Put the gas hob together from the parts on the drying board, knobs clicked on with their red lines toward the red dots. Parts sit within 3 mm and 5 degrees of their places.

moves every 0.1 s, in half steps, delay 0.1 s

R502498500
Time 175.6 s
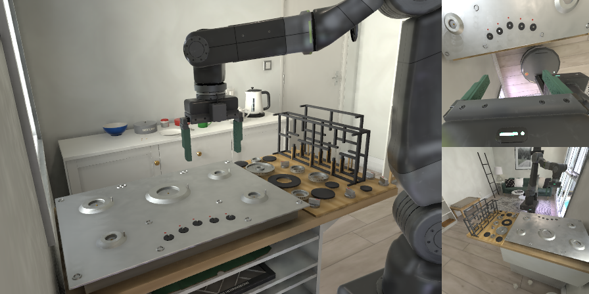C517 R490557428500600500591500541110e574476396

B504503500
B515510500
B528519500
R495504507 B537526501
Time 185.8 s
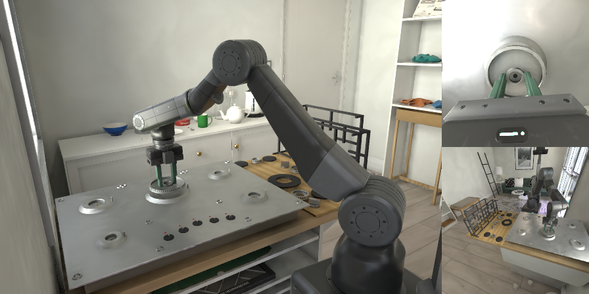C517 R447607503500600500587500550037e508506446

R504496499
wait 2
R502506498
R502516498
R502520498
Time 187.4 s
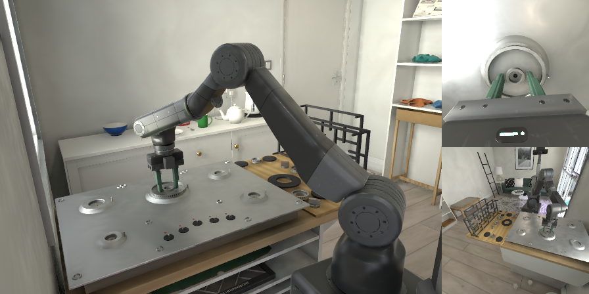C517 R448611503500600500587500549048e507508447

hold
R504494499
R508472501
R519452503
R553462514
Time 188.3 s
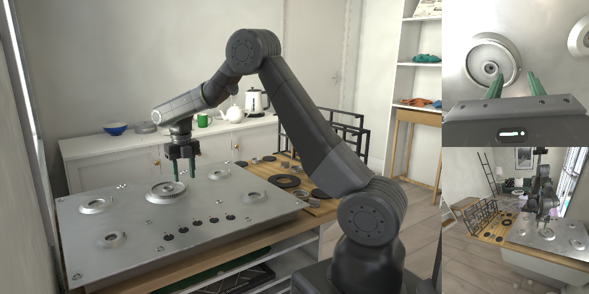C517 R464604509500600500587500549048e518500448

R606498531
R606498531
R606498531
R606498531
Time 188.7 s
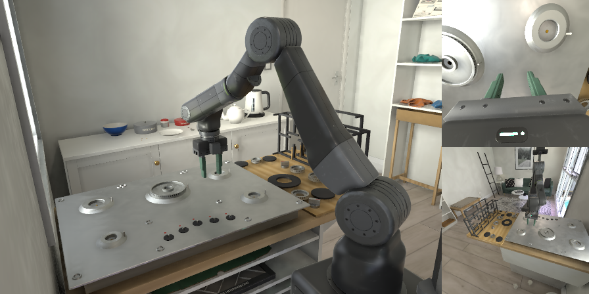C517 R487604516500600500587500549048e529494451

R606498531
R606498531
R606500531
R606500532
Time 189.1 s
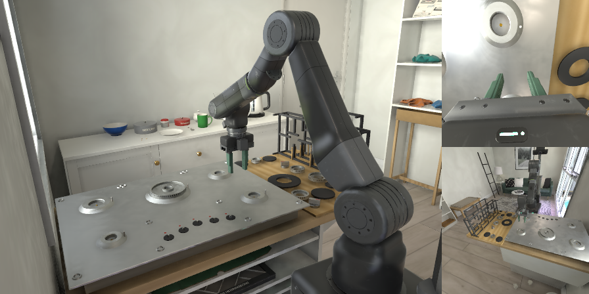C517 R510604523500600499587500549048e540491454

R604498531
R603498529
R595504528
R566520520
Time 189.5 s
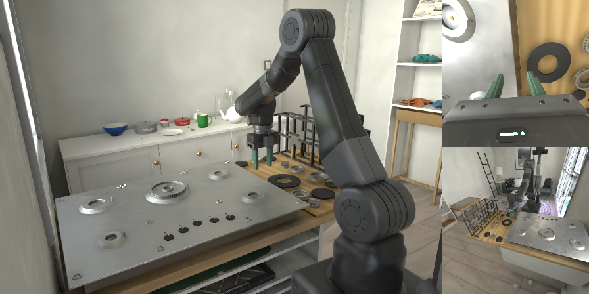C517 R533604530500600500587500549048e549490457

R534532509
R512522502
hold
hold
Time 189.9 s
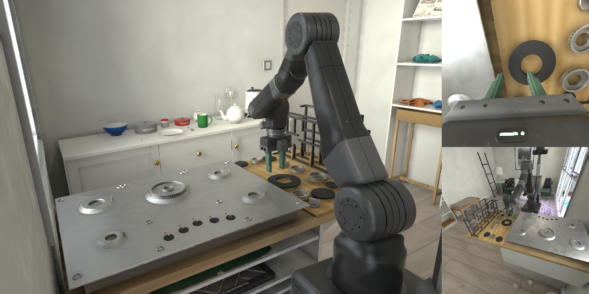C517 R543609533500600499587500549048e552492462

hold
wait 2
R499500496
hold
hold
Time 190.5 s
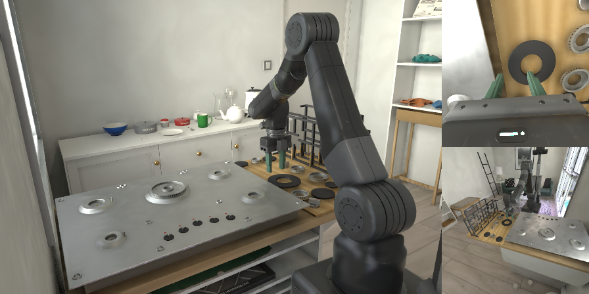C517 R543609533500600500587500549048e552492462

R500498498
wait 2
R500518498
R500536498
R500544498500500502500
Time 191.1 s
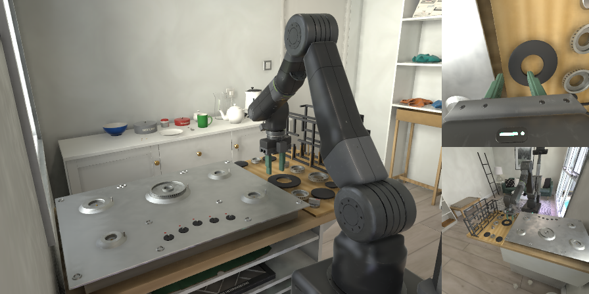C517 R543612533500600500587500549048e552493463

R500544500
R500540500
R500534498
R500518498
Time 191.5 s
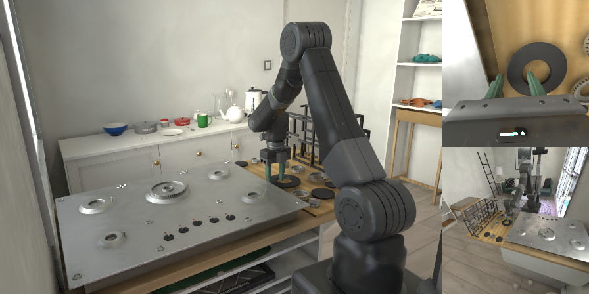C517 R543622533500600500587501549048e550497468

R500504498
hold
R500500498500500500474
hold
hold
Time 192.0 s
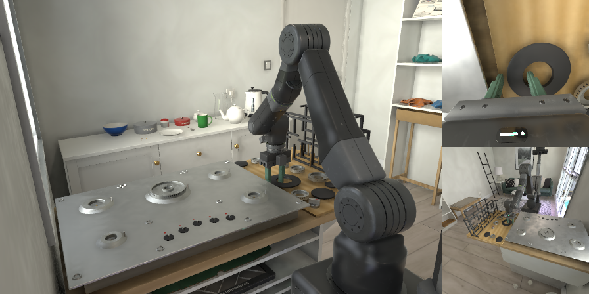C517 R542623533500600500587501549048e550498469

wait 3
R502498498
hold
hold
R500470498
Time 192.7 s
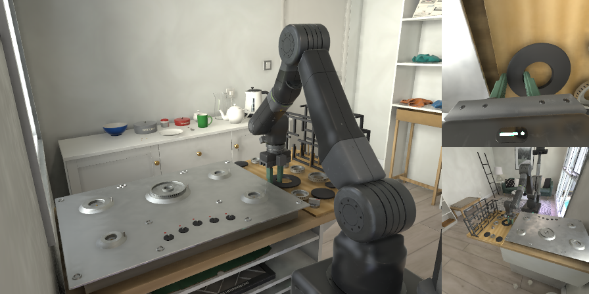C517 R542623533499600500587501549034e550498469

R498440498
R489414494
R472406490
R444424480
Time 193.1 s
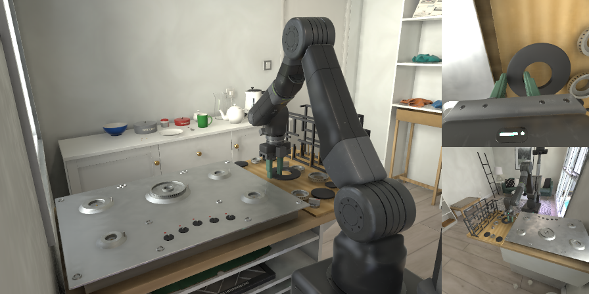C517 R542615533499600499587501549034e551493463

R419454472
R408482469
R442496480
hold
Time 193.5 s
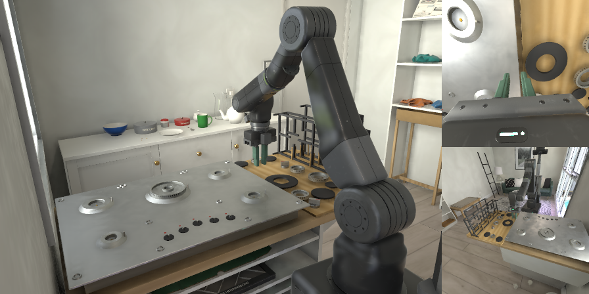C517 R526601528500600500587500549022e547489455

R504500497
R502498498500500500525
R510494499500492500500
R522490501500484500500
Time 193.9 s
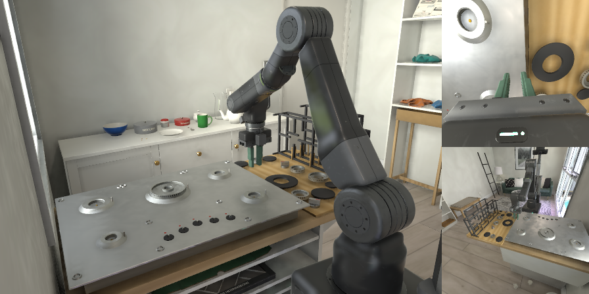C517 R524601527500600500587500549022e546490454

R538492500500474500500
R551496500500464500500
R557498502500460500500
R557500502502458500500
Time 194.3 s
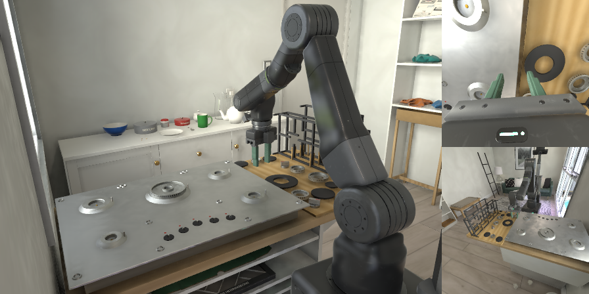C517 R531600527500600500576500565047e549488454

R553514500502462500500
R545530501500468500500
R530540499500478500500
R512538500500490500500
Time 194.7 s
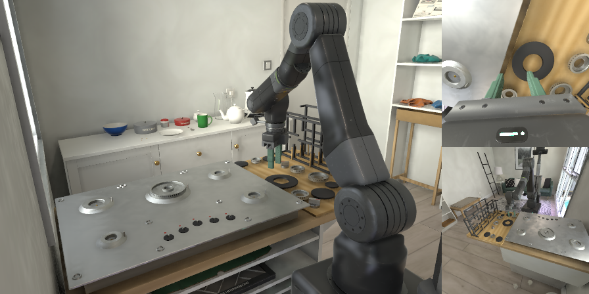C517 R542603528500600500554500584047e554488456

R504524497
hold
hold
hold
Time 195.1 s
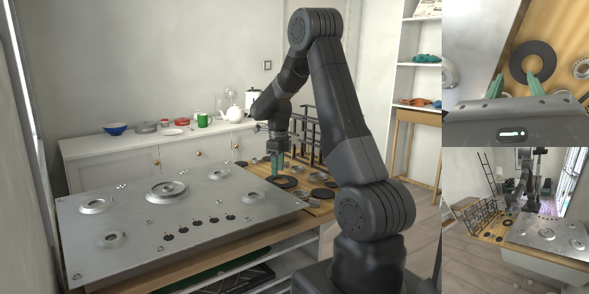C517 R544609528500600500551500586047e553490458

R500518500
R500536500
R500546500
R500544498502500500500
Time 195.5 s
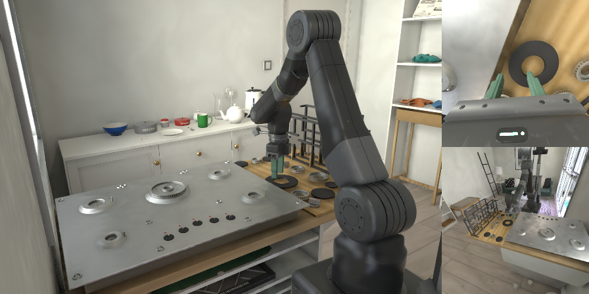C517 R544613528500600500551500586047e552492461

R500540498
R500532498
R500520498
hold
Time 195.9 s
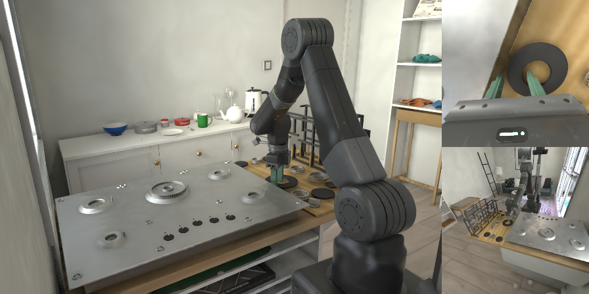C517 R544622528500600500551500586047e550495466

hold
R502498498500500500475
hold
hold
hold
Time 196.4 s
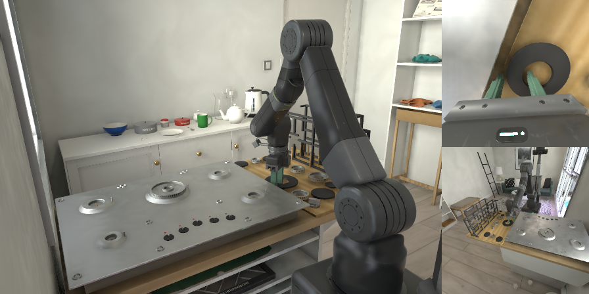C517 R544623528500600500551500586047e550496466

hold
hold
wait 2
R500472498
R498442498
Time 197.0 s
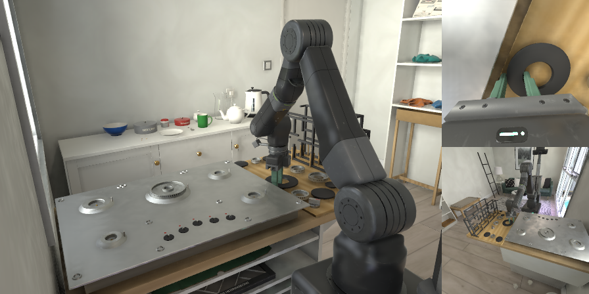C517 R544623528500600500551500586034e550496466

R489416496
R474406490
R447422482
R421450474
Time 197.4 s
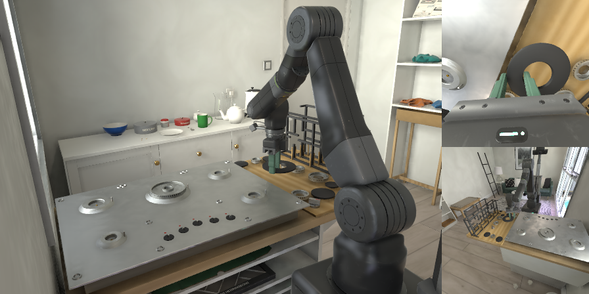C517 R540605527500600500551500586034e552489457

R406476470
R402490468
R402498464
R404498464
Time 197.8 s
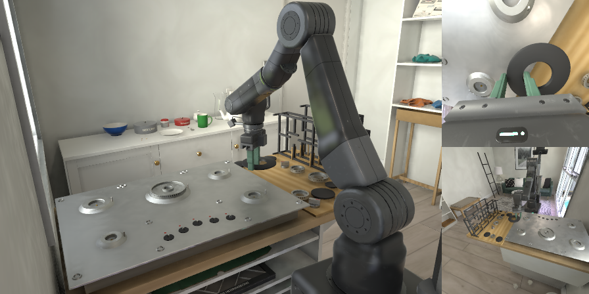C517 R519601520500600500551500586034e546488450

R404498466
R402496466
R402496466
R404496466
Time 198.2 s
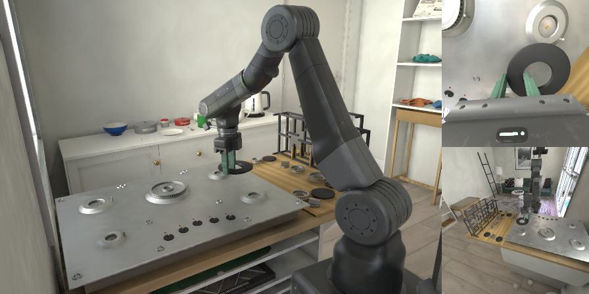C517 R497601512500600500551500586034e536489447

R404498466
R404498466
R404496468
R404496468
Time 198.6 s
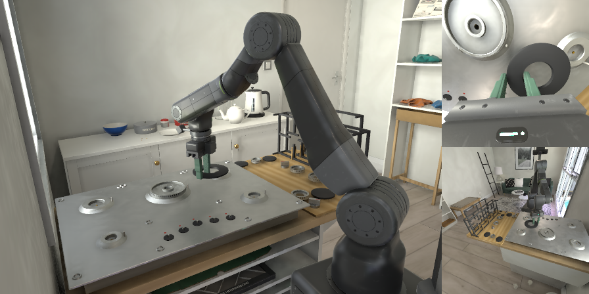C517 R475602505500600500551500586034e526493444

R404496466
R404496466
R408496467
R415500470
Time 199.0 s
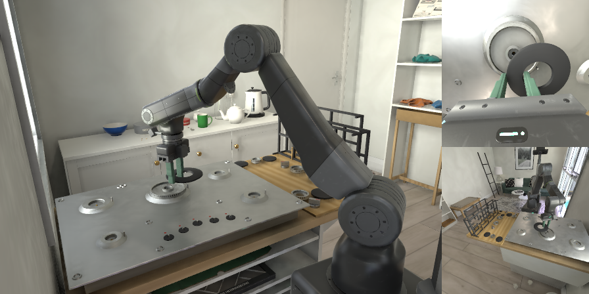C517 R453601498500600500551500586034e515499442

R440512479
R468522489
R491516495
hold
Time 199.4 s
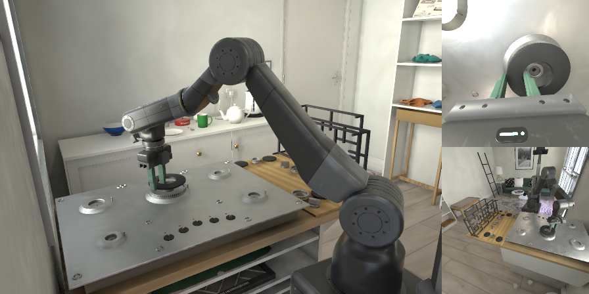C517 R441605494500600500551500586034e506505441

hold
hold
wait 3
R504494501
hold
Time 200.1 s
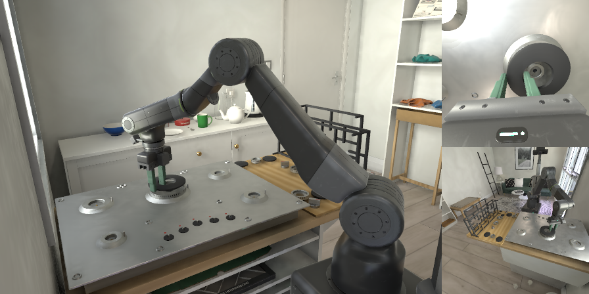C517 R442606494500600500551500586034e506505441

hold
hold
R502504500
R502514500
R504516497502500498500
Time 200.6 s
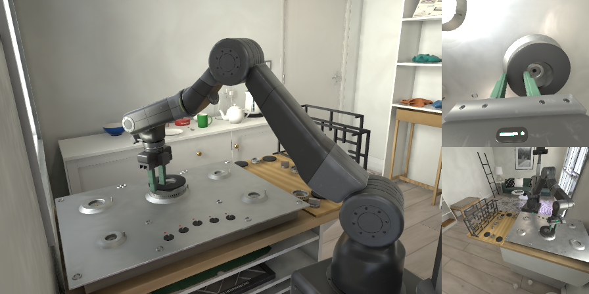C517 R442606494500600500551500586034e506506441

R504512497
R504506497502500500500
hold
hold
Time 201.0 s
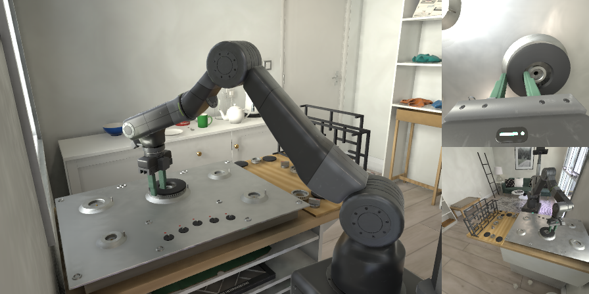C517 R442609494500600500551499586034e505507441

R502498500500500500510
R502498500500500500509
hold
hold
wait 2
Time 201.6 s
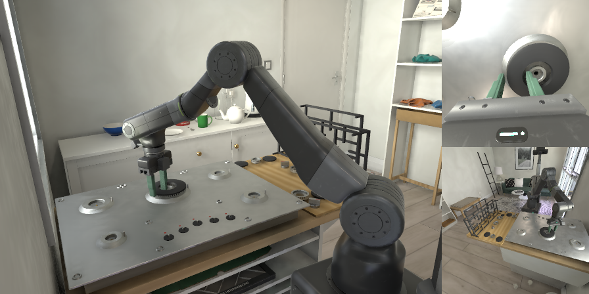C517 R442609494500600500551499586043e505507442

R504496499500500500509
R510476500
R522458501500502502500
R557466503500506502500
R592488506500508500500
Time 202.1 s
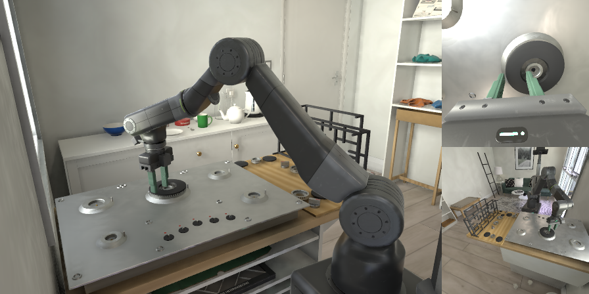C517 R443606494500600500551499586043e507504441

R608498508500510500500
R608498508502510502500
R608498508502510502500
R608498508502510500500
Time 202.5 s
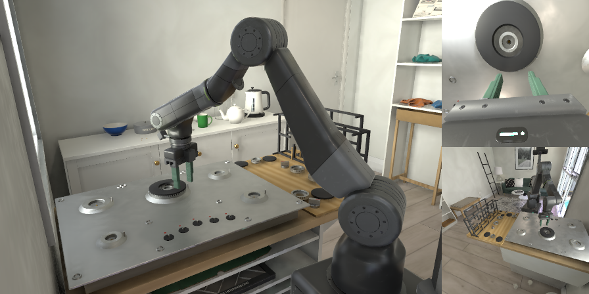C517 R465604496499600501557500582052e520494440

R608498508500510500500
R608498508500508500500
R608498508502508500500
R608498508502510502500
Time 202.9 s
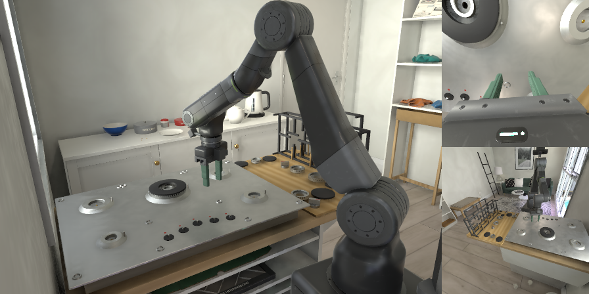C517 R489604498498600502563500578052e533487439

R608498508502510502500
R608498508502510500500
R606498506502510500500
R606498508500510500500
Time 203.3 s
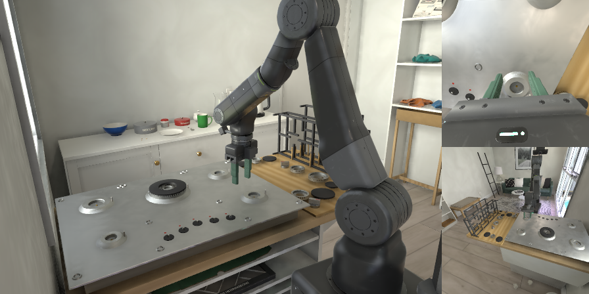C517 R510604500497600503568499574052e545483438

R608498508500510500500
R608498508502510500500
R606498508502510500500
R606498508502510500500
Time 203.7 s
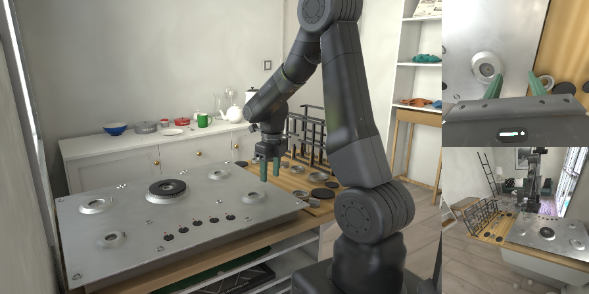C517 R536604502497600504574500567052e556480436

R606500508502510500500
R606500508502510500500
R606498508502508500500
R606498508500508500500
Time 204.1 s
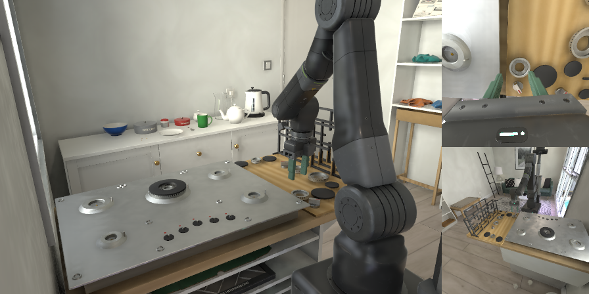C517 R560604504496600506579500562052e564479437

R606500508500510500500
R607500510502510500500
R607498510502510500500
R607498510502510500500
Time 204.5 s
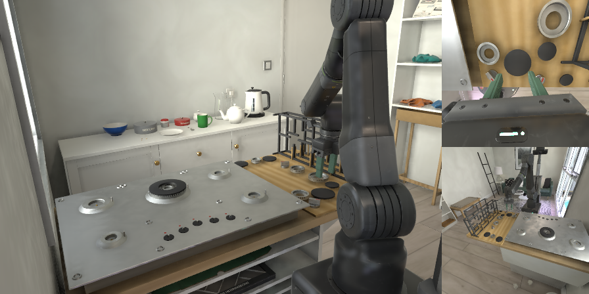C517 R583604506496600507583500556052e572479439

R607500512502510500500
R604500519500508500500
R598500530500504498500
R589504537
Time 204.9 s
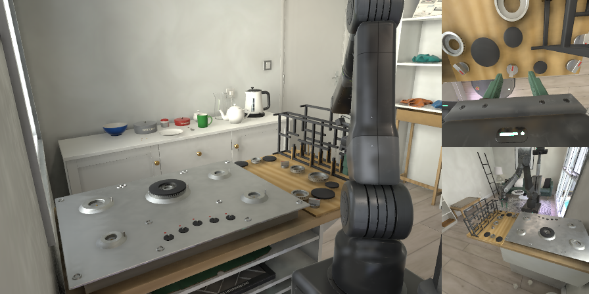C517 R607604509495600508587501550052e581481444

R561516529
R531528518
R511520506
R502506500
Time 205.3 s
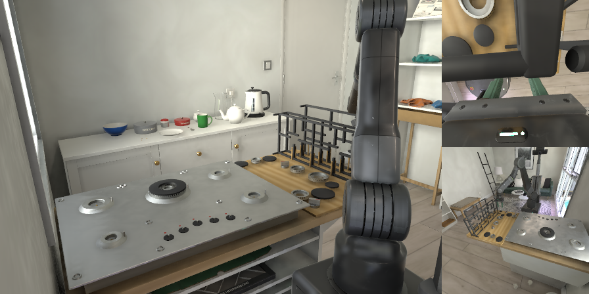C517 R621607516496600507587500550052e588486453

hold
hold
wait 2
R496498499
R493498497
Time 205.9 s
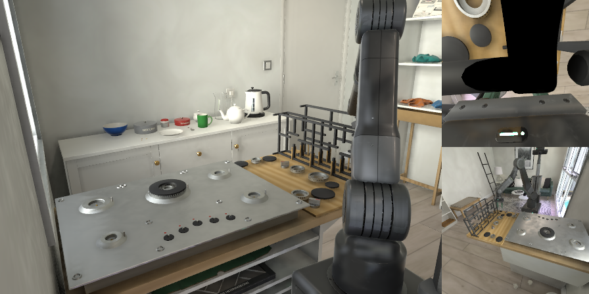C517 R621608516496600508587500550052e589486454

hold
hold
hold
R500518498
R500536498
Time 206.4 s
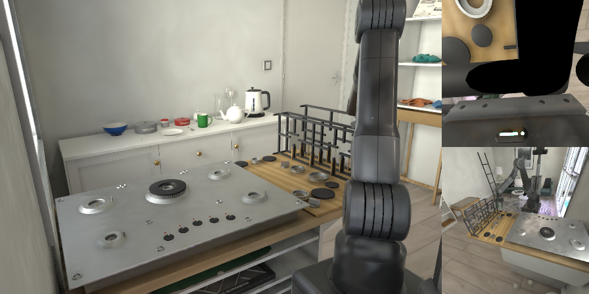C517 R621608516496600508587500550052e588486453

R500546498
R500546498
R500542498
R500532498
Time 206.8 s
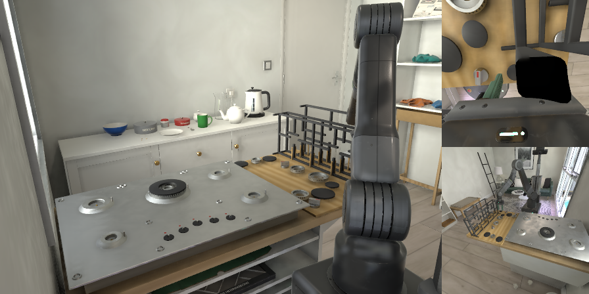C517 R621618516496600507587500550052e590490459

R497518496
hold
hold
R500498498500500502475
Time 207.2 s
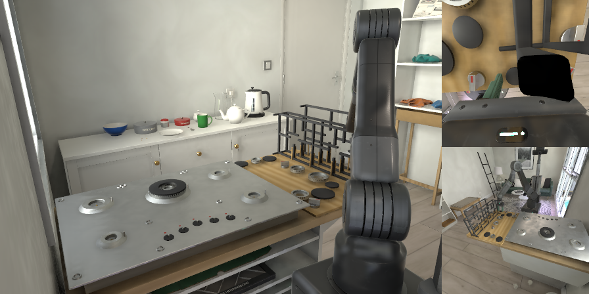C517 R621622516496600508587500550052e591492462

hold
hold
hold
hold
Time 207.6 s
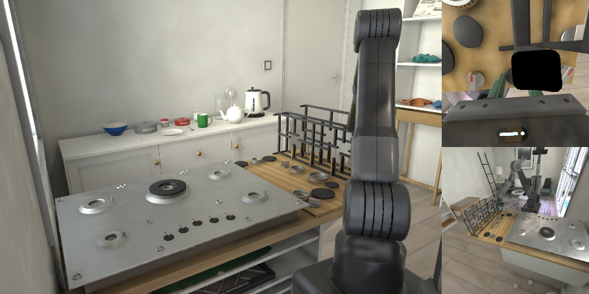C517 R621622516495600508587500550039e591492462

hold
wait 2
R500468498
R498436498
R493410495
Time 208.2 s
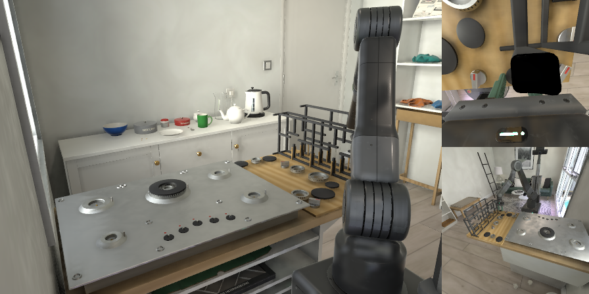C517 R621618516495600508587500549038e591491461

R484404490
R454428475
R419464462
R398486465
